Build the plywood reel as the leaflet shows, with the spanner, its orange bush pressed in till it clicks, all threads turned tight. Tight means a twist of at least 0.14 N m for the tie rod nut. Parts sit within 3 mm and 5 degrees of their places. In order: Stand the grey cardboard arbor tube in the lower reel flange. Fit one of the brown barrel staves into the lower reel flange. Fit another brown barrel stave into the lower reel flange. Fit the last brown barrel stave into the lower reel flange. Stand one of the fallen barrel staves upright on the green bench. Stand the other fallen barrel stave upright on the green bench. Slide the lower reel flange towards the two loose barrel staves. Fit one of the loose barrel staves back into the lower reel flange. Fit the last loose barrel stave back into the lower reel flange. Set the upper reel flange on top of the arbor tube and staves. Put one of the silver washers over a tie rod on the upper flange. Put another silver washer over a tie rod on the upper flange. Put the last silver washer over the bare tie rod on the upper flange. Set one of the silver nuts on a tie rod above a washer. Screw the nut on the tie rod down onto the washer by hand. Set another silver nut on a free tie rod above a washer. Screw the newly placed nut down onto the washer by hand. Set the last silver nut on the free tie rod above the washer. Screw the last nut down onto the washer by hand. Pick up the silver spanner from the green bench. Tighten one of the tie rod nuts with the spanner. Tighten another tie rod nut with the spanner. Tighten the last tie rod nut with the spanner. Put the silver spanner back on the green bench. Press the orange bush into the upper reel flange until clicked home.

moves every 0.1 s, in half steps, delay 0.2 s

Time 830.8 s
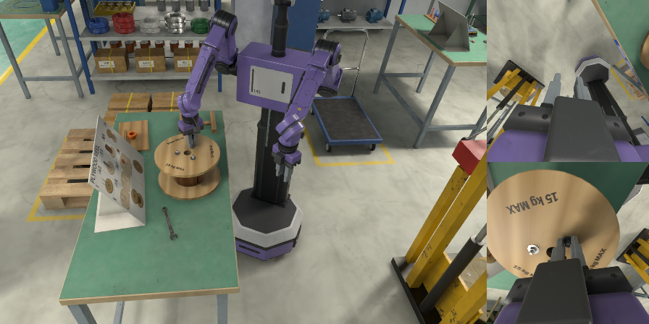C541 R452741551500600500583500555022e485625599 L543719481500600500434500575028e578630549

R501500502500410500500
R500500500500372500500
R500500500500354500500
R499500498500348500500
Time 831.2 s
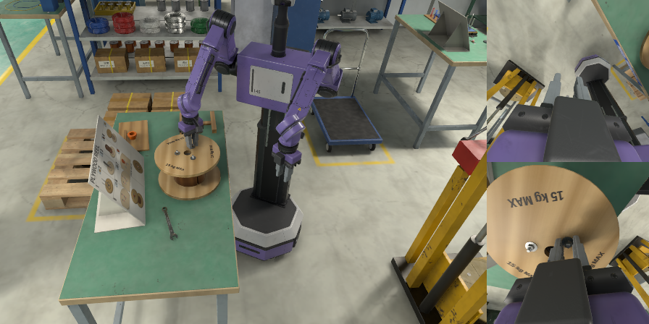C541 R452741551500600500565500576021e481624600 L543719481500600500434500575028e578630549

R500500500500348500500e421498529
R500500500500346500500
R500500500500346500500
R500500500500346500500
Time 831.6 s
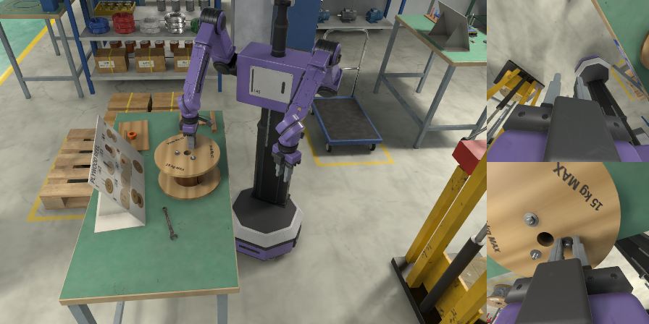C541 R452741551500600500489500599021e469624605 L543719481500600500434500575028e578630549

R500500500500346500500
R500500500500346500500
R500500500500348500500e418528532
R500498500500348500500
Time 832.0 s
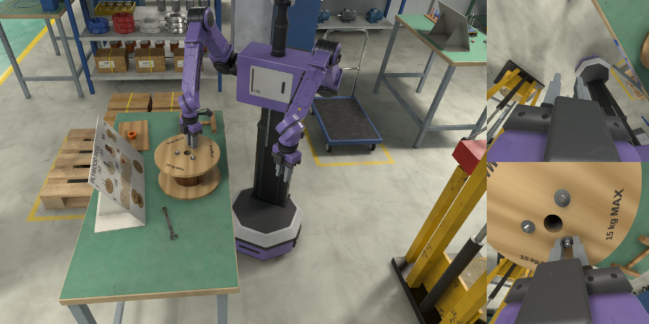C541 R452741551500600500413500549021e457626609 L543719481500600500434500575028e578630549

R500498500500348500500
R500500500500346500500
R500500500500346500500e426548528
R499500498500346500500
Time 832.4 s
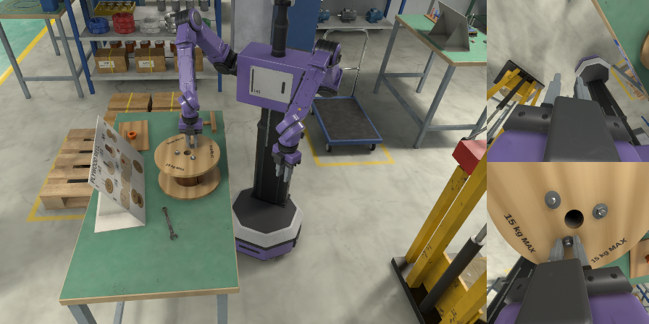C541 R452741551500600500405500468021e445631614 L543719481500600500434500575028e578630549

R499500498498348501500
R499500498498348501500e439556526
R500500500498346501500
R500500500500346500500
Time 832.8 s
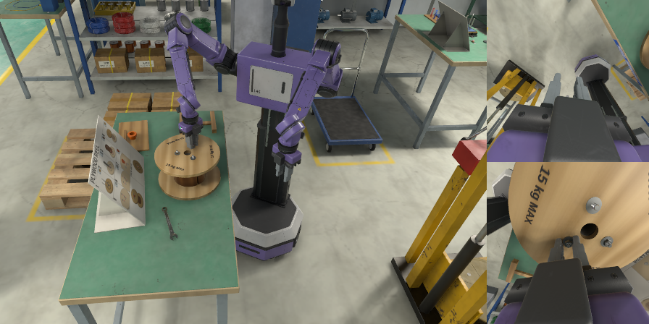C541 R452741551500600500451500413021e434639618 L543719481500600500434500575028e578630549

R500500500500346500500
R500500500500346500500e460554517
R500500500500346500500
R498500501500346500500
